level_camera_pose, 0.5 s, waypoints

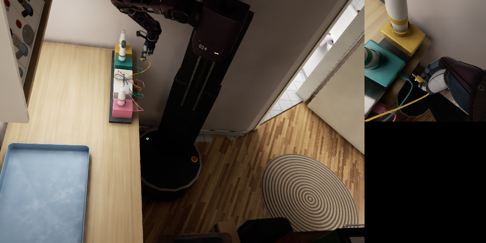R 76 1190 1348, -5 83 -56, -4 55 83, 6, tips 13 31 104, 20 50 105, 6 50 104, -8 36 47, -18 35 43. Base. Camera 1290, 19 77 61, 97 -24 0
R519797587495583444496555583006t500500500i500500500m500500500r500500500l500500500 B500500500

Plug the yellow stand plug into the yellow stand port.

R516808605495596474491526596000t502517493i498490496m499490495r500499500
